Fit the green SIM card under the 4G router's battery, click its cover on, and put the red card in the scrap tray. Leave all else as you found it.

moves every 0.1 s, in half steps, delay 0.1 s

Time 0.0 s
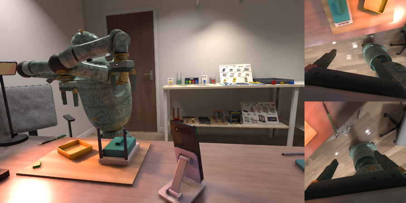C511 R382546473500600500419500558110e313493495 L464525435501600500419501559110e395492437

hold
B499502501
B498506504
R502498500 L502500500 B496512509
B494519514
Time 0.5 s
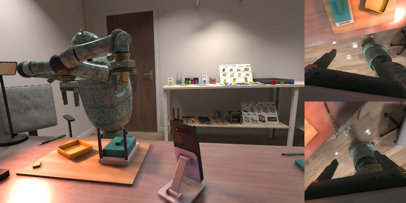C511 R384546472500600500418500558110e314493494 L466525435501600500419501558110e397492437

L504500501 B491525518
B489531521
B487536525
B486539528
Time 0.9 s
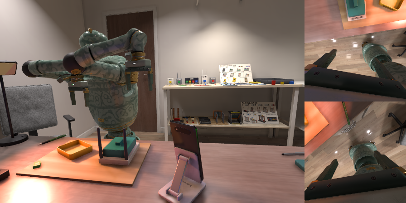C511 R401545467500600500415500553110e328493486 L485525434501600500415501553110e414492433

B485543531
R502500502 B483546533
B482549534
B482550535
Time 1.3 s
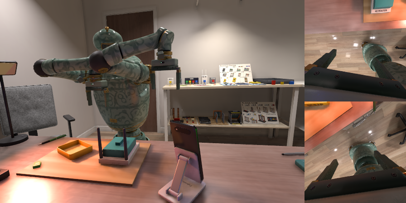C511 R429546460500600500410500545110e354493473 L516525436501600500411501545110e444492428

B482550536
B481550536
B482549535
B483548534
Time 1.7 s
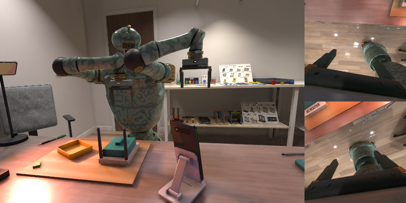C511 R462546456500600500406500535110e385493460 L551525441501600500406501535110e480492426

B483545532
B485542529
B487538527
B488533524
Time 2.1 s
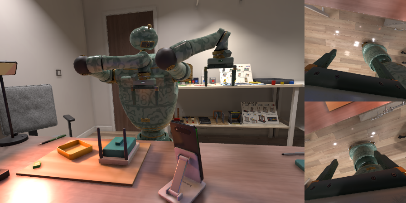C511 R491546456500600500403500526110e415493452 L581525450501600500403501526110e513492427

B490528520
B492523516
B494517512
B497510507
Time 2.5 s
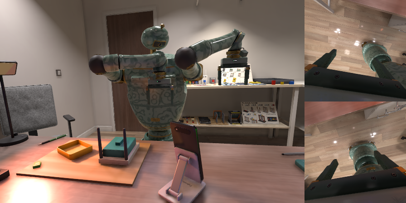C511 R509546457500600500402500520110e435493449 L599525456501600501402500520110e533491430

hold
hold
hold
hold
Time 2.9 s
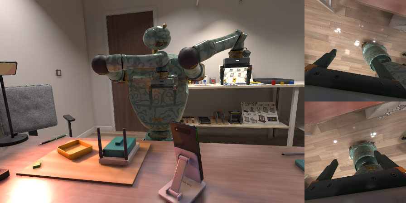C511 R510546457500600500402500519110e438493448 L600525456501600501402501519110e537492430

hold
hold
hold
R494500501516518502460 L512500504509488479460
R486498502532538504460 L525498507520474456460
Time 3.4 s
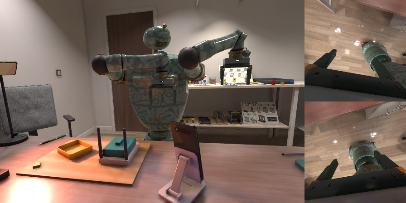C511 R511546457500600500402500519110e438493448 L601525457501600501402501519110e537492430

R480498501546556506460 L531494506529468435460
R479494503557566510460 L535486509535466422465
R481486504565566513460 L529474506536472412500
R484478502569564513463 L518464498538484408500
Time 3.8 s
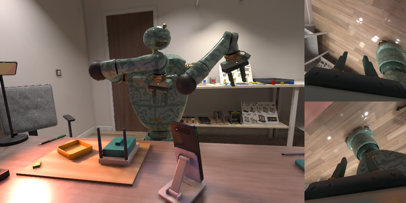C511 R507545458502595532417484553037e434502448 L607524458542588523409542502036e535525432

R486468498571558513500e479562505 L499458492546494409500
R487460492575554514500 L478454487556500411500
R488450484579548515500 L456454482564502416500
R485442478583542515500 L438458478567502420500
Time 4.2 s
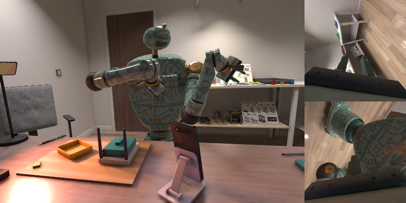C511 R504539457518566573448444564000e429514449 L607515456583531547456587521036e545564452

R480436471585536513500 L423464470571504423500
R476434467585534511500 L414470462573506423500
R473434464584530509500 L407476455573506425500
R469434464582528507500 L400484450571506423500
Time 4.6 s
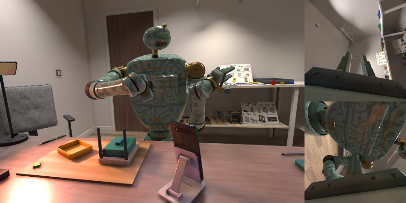C511 R499525450540515591470409528000e426525451 L591508450581457539508575565036e561581477

R470438468580528507500 L392490447565508420500
R471442472578528506500 L386494446559508419500
R471446474578528506500 L382500446554506416500
R473452474580526509500 L380506446550508414500
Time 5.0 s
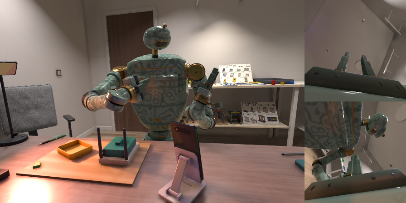C511 R493512443558466574475406476000e416539460 L568505439541409500544520588036e583582493

R475458474580526509500 L381510442546510413500
R475466474580524509500e420518574 L385516440544512415500
R473474474584522509500e419506576 L389520441543514417500
R473482476584520509500 L395522444541518419500
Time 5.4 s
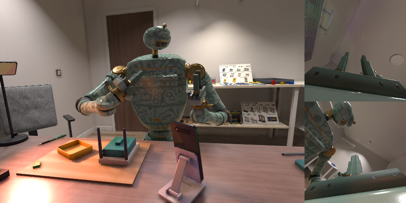C511 R487503436572438531471432432000e400546474 L543508426480408467545461580036e605573493

R471492476584518507500 L402524449539518422500
R471502472586514507500 L412526452536518428500
R469512472586512507500 L419526457533518432500
R471520472584512507500 L424526462531516432500
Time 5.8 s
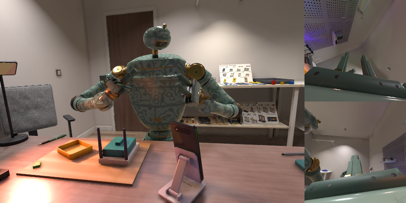C511 R480502430576438480462484409000e385545491 L520514416431446452522421558036e615563482

R473528474582510507500 L426526464530516429500
R475534474580506509500 L427526460530518425500
R477540475578504508500 L429528458531516421500e459408351
R477544473577504510500 L432528463529514419500e432396356
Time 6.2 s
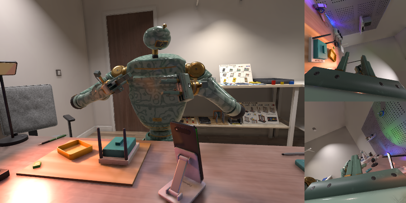C511 R473507424575466444456537419000e380546503 L502521408409499459484409538036e608557461

R474552470581504513500 L432528469529514415500e412374361
R472556468585502513500 L433526471532514413500
R470560468589502514500 L437524475530510409500
R468562469589504516500 L440520480528508409500
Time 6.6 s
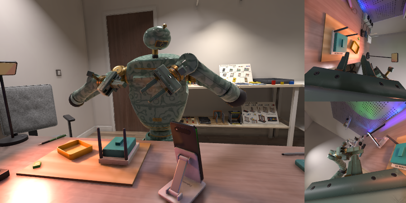C511 R468518418575510435451574454000e378540500 L487530402424560477435428525036e589532433

R467558473582502517500 L451510487525504417500
R467554475579502515500 L459504492522502424500
R470550480567500513500 L468500498517500436500
R474544482551498511500 L478496501513500451500
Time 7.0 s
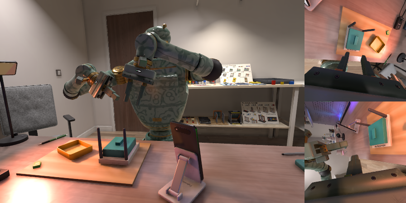C511 R461531411571554454442581507000e378527489 L476534398476597495405477520036e555502425

R485530490531498506500 L488496502508500473500
R494512497 L496496503501500490500
L500498502
hold
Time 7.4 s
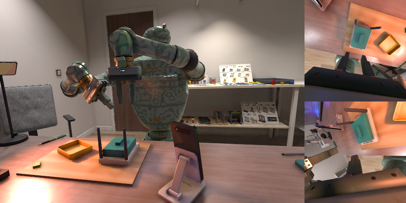C511 R457538408569567471439574526000e381524482 L472534398500600501402500519036e536494430

L500498500500500500500
R502506500 L500506500
R502520498502500500500e499522494 L500520500e503514490
R500538498e495538489 L500536498e508526483
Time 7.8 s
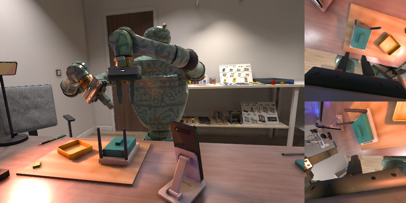C511 R457538408568567471438574526000e381524482 L472535398500600500402500519036e536494430

R501552496e491546493 L499550496502500500500e511534477
R500548498e489544494 L498550498e511532477
R500542502e489544492 L500542502e511530479
R500540502e489542492 L500538502e513530480
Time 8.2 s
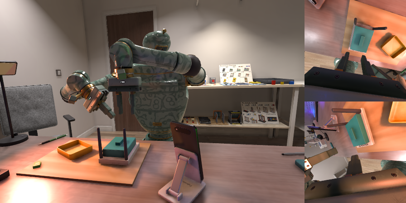C511 R457549408568567472439574527000e380533481 L472545398500600501402500519036e538501426

R502538502e489540492 L500540502e511528479
R501536504e489540492 L500536502e511526481
R499532504e489538492 L499530504e511520481
R501522504e489534489 L499520504498500502500e510514485
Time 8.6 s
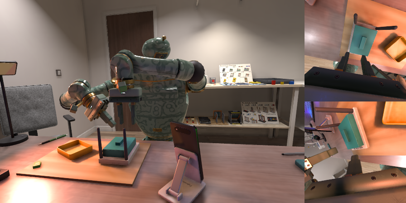C511 R457558408568567471438574527000e377542479 L472554398500600501402500519036e541507421

R501506504498498500500e493516493 L499504504e507500493
L501496504e500490500
Le500494502
hold
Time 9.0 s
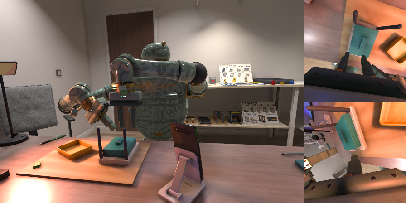C511 R457560408569567471438574526000e375546478 L472556398500600500402500519036e542507420

hold
R513512494
R526522489 L500500500
R534532484500498500500 L491510491500502498500
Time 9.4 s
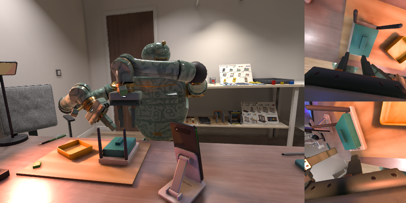C511 R458561408569567471438574525000e376547477 L472556398500600500402500519036e542508420

R537536483 L480522481502502498500
R528534488500498500500 L473532476502502498500
R517530494 L475540476502502498500
R506522499498498500500 L484540486
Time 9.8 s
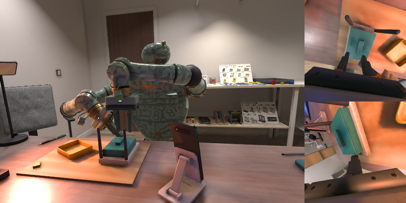C511 R466569404569567473438574525000e381551472 L469561395501600502402500521036e536511421

R502514500 L493538495
R502514502500500500500 L500524498
R502518502 L500512498
L500504500
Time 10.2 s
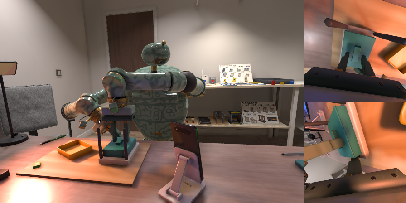C511 R466571404570566472438575523000e381553472 L466568393501600502402501521036e532517421

hold
hold
L500504500500500500470
hold
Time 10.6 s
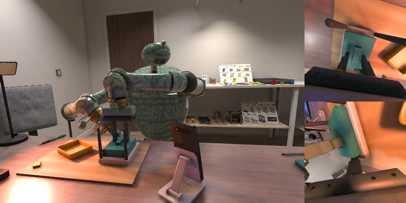C511 R466571404570565472439576523000e381554473 L466569393501600502402500521036e533517421

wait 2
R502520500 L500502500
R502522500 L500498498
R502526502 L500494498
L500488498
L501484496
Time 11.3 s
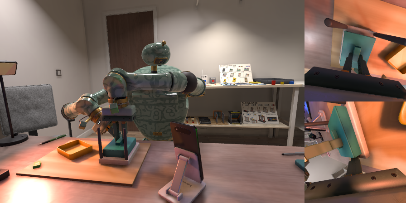C511 R466571404571565472439576523000e381554473 L466569393501600502402500521017e533517420

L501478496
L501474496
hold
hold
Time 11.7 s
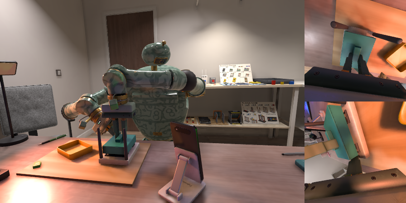C511 R466571404571565471439576523000e381554473 L466565393501600502402500521017e532515421

hold
hold
hold
hold
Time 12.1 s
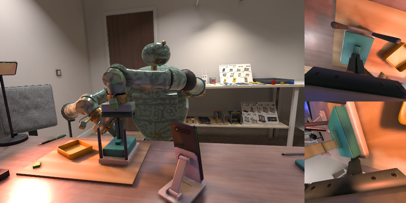C511 R466571404571565471439576523000e381554473 L466565393501600502402500521002e532515421

hold
hold
R500500498500500500500
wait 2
R500502502
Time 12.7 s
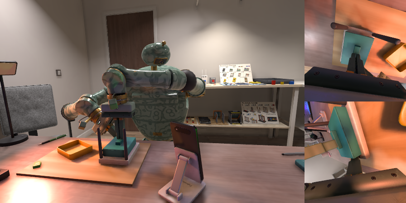C511 R466571404571564471440577523000e381554473 L466565392501600502402501521002e532515421

hold
L500502500500500500531
hold
hold
L500500502
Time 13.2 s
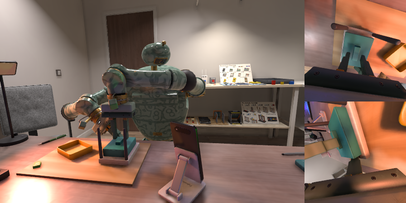C511 R466571404571564471440577523000e381554473 L466565392501600502402500521034e532515421

L500500502
R500508502504500503500 L501510504
R500512502505498505500 L501518506500502500500
R500518502 L499518504
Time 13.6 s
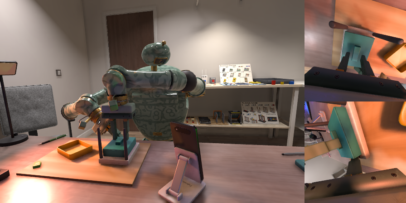C511 R466571404571565472439576523000e381554473 L466567393501600502402501521034e532515421

R500522502 L498512500
hold
L500506498
L500506498500500500473
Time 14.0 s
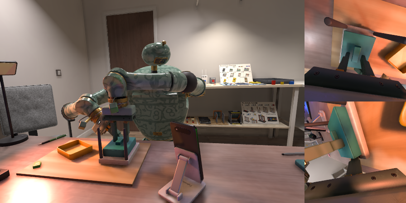C511 R466571404571565472439576523000e381554473 L466568393501600502402500522034e533517421

hold
hold
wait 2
L498500498
L498496498
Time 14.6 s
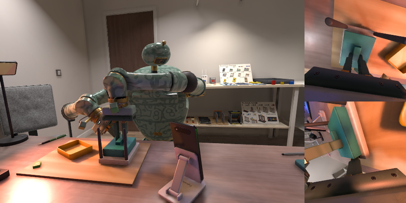C511 R466571404571565472439576523000e381554473 L466568393501600502402500522017e533517420

L498490498
L500486498
L500488498
L498490498
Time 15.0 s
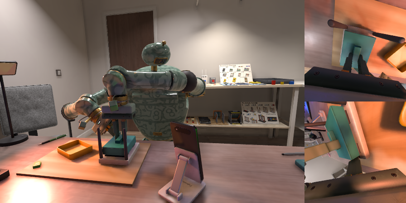C511 R466571404571565472440576523000e381554473 L466566393501600502402500522017e532516421

L498494498
hold
hold
L500494502
L501482504
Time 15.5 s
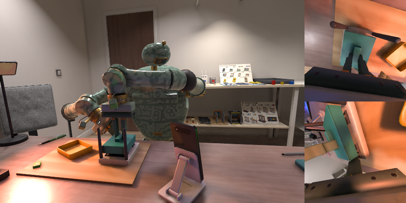C511 R466571404571565472439576523000e381554473 L466565393501600502402500522017e532515421

L501462504
L504448503
L527452510
L556464518
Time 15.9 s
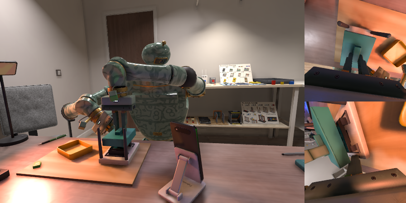C511 R466571404571565472439576523000e381554473 L467558394501600502402500522017e532511422

L580482523
L587498526
R500522502 L591510528
L589520528
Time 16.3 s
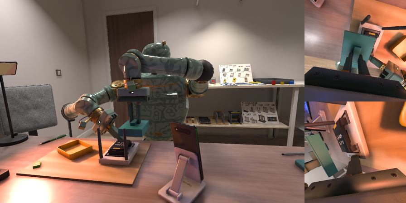C511 R466571404571565472439576523000e381554473 L482553398501600501402500522017e551506418

L585534525
L576550522
L558568516
L539578509
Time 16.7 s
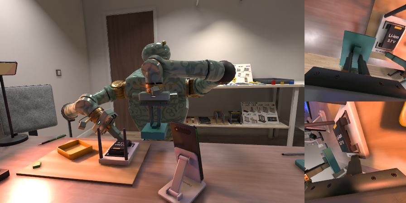C511 R466571404571565472439576523000e381554473 L500560403500600502402500522017e571509417

L520570503
L506552501
L500532500
L500514498500500500519
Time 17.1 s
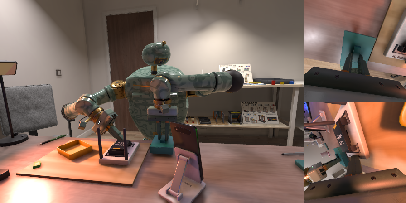C511 R466571404571565472439576523000e381554473 L506574405501600502402500522017e577518416

L500506498
L500508500
hold
hold
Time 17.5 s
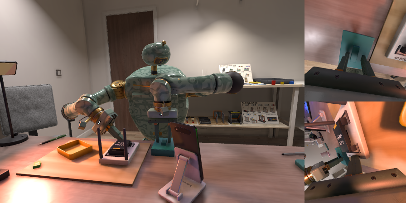C511 R466571404571565472439576523000e381554473 L506575405501600502402500522036e577519416

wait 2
L500486500
L496464499
L471452490e468478498
L442456478e438480494
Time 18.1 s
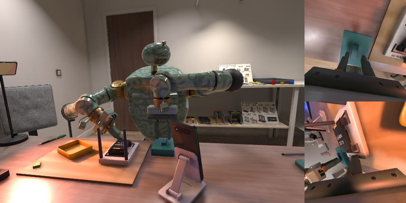C511 R466571404571565472439576523000e381554473 L505570405501600502402500522036e577516417

L421474469
L412490466500500500528
L410500464
L410502464
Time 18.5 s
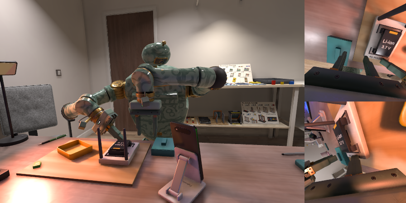C511 R466571404571565472439576523000e381554473 L488566398501600503402501522063e560513416

L414502466
L419502469
L437506475
L458508482
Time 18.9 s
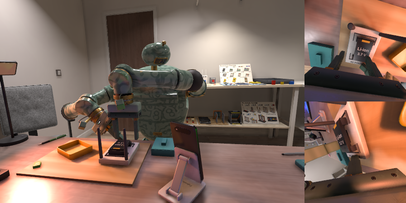C511 R466571404571565472439576523000e381554473 L470566392501600503402501522064e538515419

L477506489
hold
hold
hold
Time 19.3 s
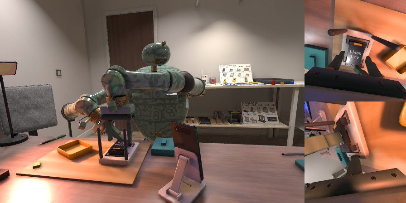C511 R466571404571565472439576523000e381554473 L466567391501600502402500522064e530517422

L500512498
L500524498500498502500
L500528498
L498524498500500500500
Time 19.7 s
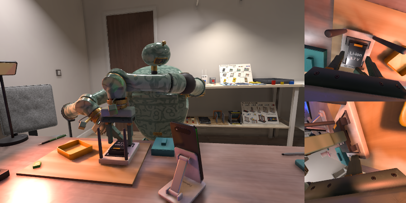C511 R466571404571565472439576523000e381554473 L466570390500600502402499521064e531518421

L498518498
L500512500
L500506500
hold
